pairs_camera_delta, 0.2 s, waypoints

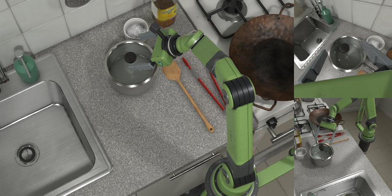R -29 -147 1566, -74 6 67, 27 -89 37, 104. Camera 1572, -1 -39 -92

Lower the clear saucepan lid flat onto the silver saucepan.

position x=+24 y=-6 z=-34 rotation rx=-0.1 ry=+0.1 rz=-0.1
